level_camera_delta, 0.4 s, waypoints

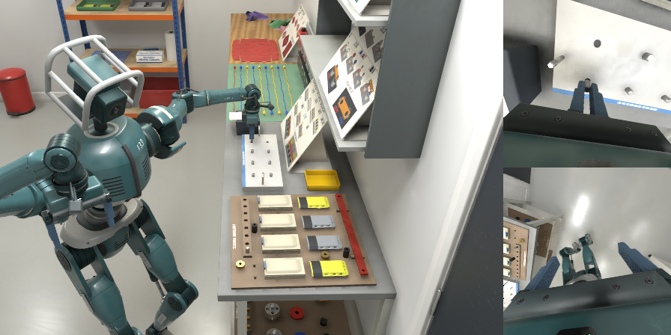R -366 692 760, 1 100 0, -80 1 -60, 110. L 10 1031 1779, 0 100 0, 3 0 -100, 11. Base. Camera 1094, 1 56 83, 100 -1 0

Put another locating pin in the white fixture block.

L500518499500500500489 B500500500
